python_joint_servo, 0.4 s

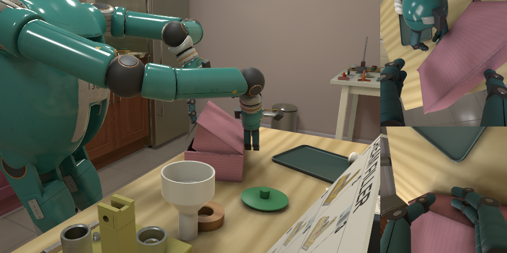R joints 77 19 -49 44 87 -67 119, 611 38 65, 5 56 -82, 0 -83 -56, 26, tips 0 -22 145, 12 21 146, -12 21 147. L joints 87 38 -70 111 -128 92 -50, 495 28 164, 51 2 -86, -66 -64 -40, 126, tips 0 80 143, 12 -74 146, -12 -74 146. Torso joints 472. Base. Camera 651 -939 403, -22 93 -30, 97 23 0
right.servo_j([1.347, 0.327, -0.850, 0.769, 1.518, -1.173, 2.075])
right.gripper.move(0.026)
right.move_thumb(0.000, -0.022, 0.145)
right.move_index(0.012, 0.021, 0.146)
right.move_middle(-0.012, 0.021, 0.147)
left.servo_j([1.523, 0.658, -1.230, 1.939, -2.229, 1.611, -0.880])
left.gripper.move(0.126)
left.move_thumb(0.000, 0.080, 0.143)
left.move_index(0.012, -0.074, 0.146)
left.move_middle(-0.012, -0.074, 0.146)
torso.move(0.472)
base.move(0.000, 0.000, 0.000)

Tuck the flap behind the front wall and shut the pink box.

right.servo_j([1.344, 0.329, -0.851, 0.778, 1.516, -1.172, 2.086])
right.move_middle(-0.012, 0.020, 0.147)
left.servo_j([1.521, 0.656, -1.242, 1.930, -2.264, 1.603, -0.870])
left.gripper.move(0.121)
left.move_thumb(0.000, 0.070, 0.147)
left.move_middle(-0.012, -0.074, 0.147)
